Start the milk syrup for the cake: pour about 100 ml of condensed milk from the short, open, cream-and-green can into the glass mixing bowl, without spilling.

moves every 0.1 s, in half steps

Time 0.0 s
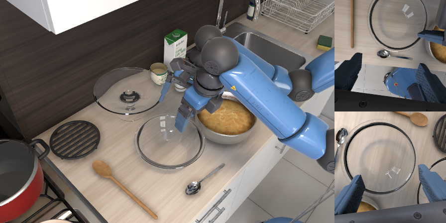C545 R513666419467593482408474531094e604646425 L523646388488598518573496568094e594624347

R500500500500500500492
R500498507506490501500 L501496497501500502500
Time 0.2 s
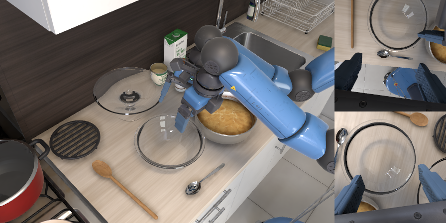C545 R513666420468593482408474530094e604646425 L522646388488598519573496568094e594624347

R499498520512474504500 L500488493502498503500
R497498538521454505500 L499484488503498505500
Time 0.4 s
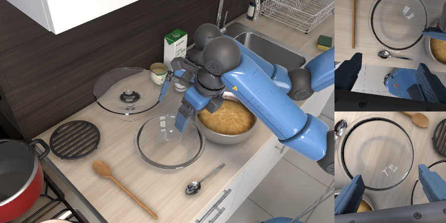C545 R513666422468593484406471516087e604646426 L522644387486597520573497568094e594624346

R495498552529436507500 L498482487503498508500
R495498562533422506500 L498478487504498509500
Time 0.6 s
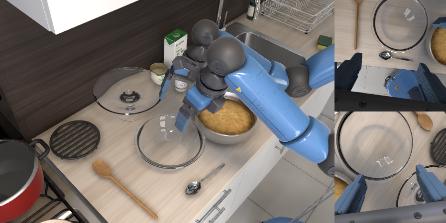C545 R512666429470594486406468487086e602644428 L522642386483596521572498569094e595626345

R494498568536414507500 L497476485504498509500
R494496572538410505500 L497474482504496509500
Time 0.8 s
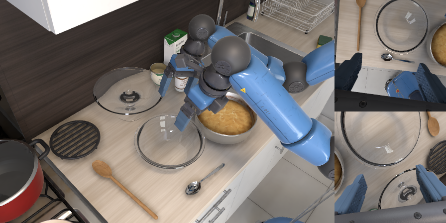C545 R511666437472595490417470452086e601643430 L522639384479595522572500570094e595627344

R493496571539408504500 L498472480505496511500
R495496569538408503500 L498470480505496511500
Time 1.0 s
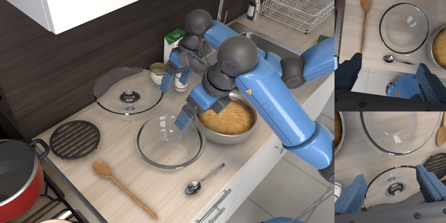C545 R510666444473596494440479423086e599641433 L521636382475594524571501571094e596628343

R495496569537406501500 L498468480505496511500
R494496572536406499500 L497468478506496513500
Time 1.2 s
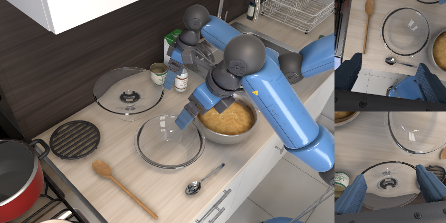C545 R510666450474597498463488408086e598639436 L521633380471592525570502572094e596629342

R491496572536408499500 L497468478506496513500
R493496571537408497500 L497466478506496513500
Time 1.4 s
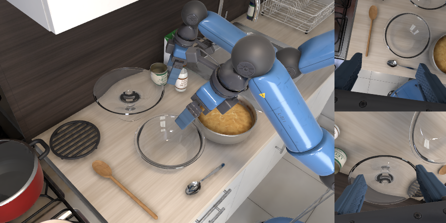C545 R509665460475597503506504400086e596636438 L521629377465590527568504573094e596630340

R493496571535406495500 L498466477505496514500
R493496571534406493500 L498466477505496514500
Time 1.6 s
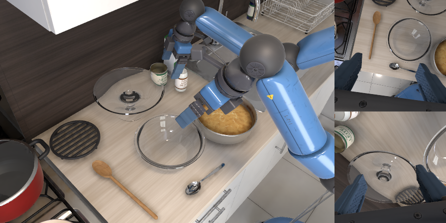C545 R508665468476597507541516410086e595634441 L520625374460587528567507574094e596631339

R493494571536408492500 L498466477506496513500
R493496571538408491500 L498466477506496513500
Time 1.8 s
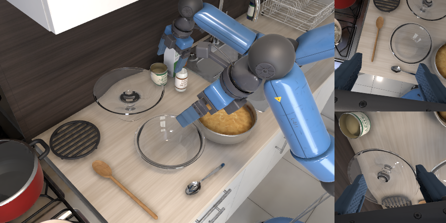C545 R507664476476596511570526433086e594632444 L520622372455584530565508575094e596632337

R491496572536408489500 L498466477505496514500
R492496569535410488500 L500466478505496514500
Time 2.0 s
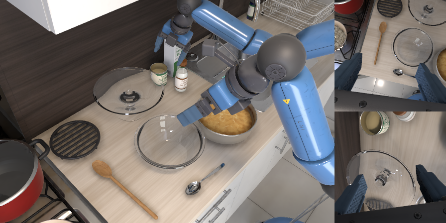C545 R506664484475596516589529465086e593629447 L520618369450581531563510577094e596633336

R492494569534412486500 L500466478505496514500
R493496563533416484500 L501468480504498512500
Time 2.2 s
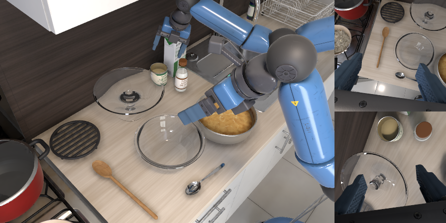C545 R505664492475595520597526499086e592627450 L520614367446578531562512578094e596633335

R495494559531424486500 L501470480504498512500
R494496551528434488500 L499472481505496511500
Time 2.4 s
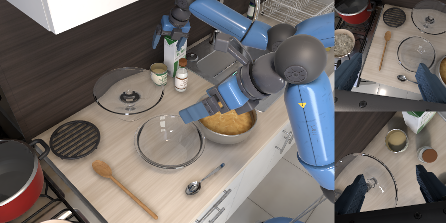C545 R504663498474594523594519529086e592624452 L520611365442575532561513578094e596633334

R495496545525442487500 L499472481504496509500
R496496539522450490500 L500474483502498510500
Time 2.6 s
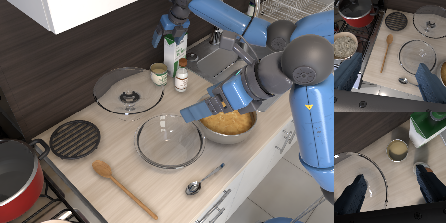C545 R504663503473593526586511549086e591623454 L520608363439572532559515579094e596633333

R496496532518458490500 L501476484501498509500
R498498526514466493500 L501480487503498508500
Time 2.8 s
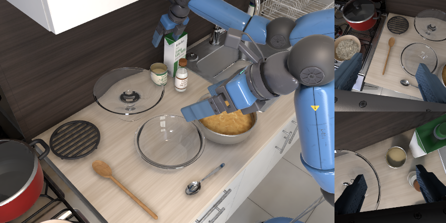C545 R503663506473592528580506560086e591621455 L520606362437570532558516580094e596634332

R498498521511474495500 L500482490503498508500
R499498513508484497500 L501488494
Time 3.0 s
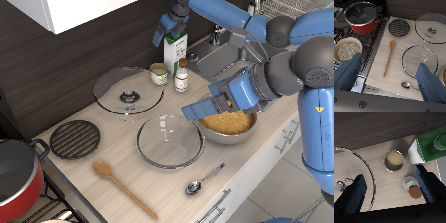C545 R503663508472591529572501569086e591620456 L520604360434568533557517581094e596634331

hold
L502500499
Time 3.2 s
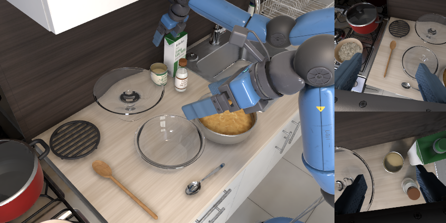C545 R503663509471591529572500570086e591620456 L520603360434568533557517581094e596633331

R500500500500500500500
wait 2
L500500500
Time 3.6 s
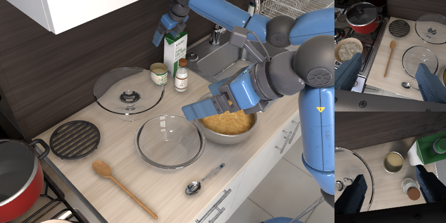C545 R503663509471591529571500570086e591620456 L520604360434568533557517581094e596634331

L500502500
R502498499e498504501 L500506500e500508500
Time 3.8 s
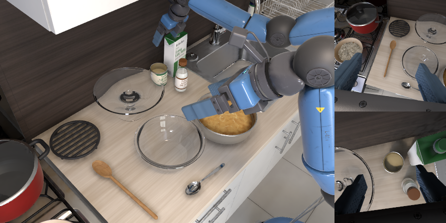C545 R503663509471591529571500570086e591620456 L520604360434568533557517581094e596634331

Re498508501 L502510499e500512500
R500498500e497510502 L502512499e500514500
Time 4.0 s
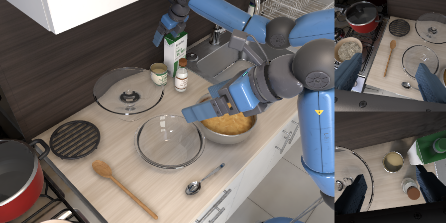C545 R503663509471591529571500570086e591621456 L520605360434568533557517581094e596635331

Re497510502 L500514500e498516501
Re497514502 L500518500e498520501
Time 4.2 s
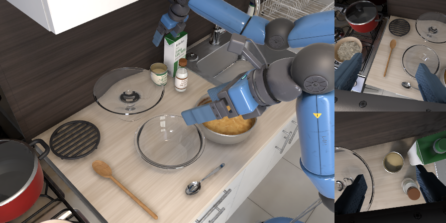C545 R503663509471591529571500570086e591623457 L520607360434568533557517581094e596637331

Re497516502 L500520500e500522500
Re497516502 L500524500e500526500
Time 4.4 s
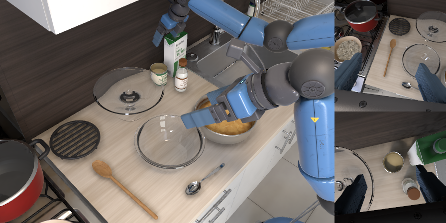C545 R503663509471591529571500570086e590624457 L520610360434568533557517581094e596639331

Re495518503 L502526499e500528500
Re494520502 L502530499e500532500
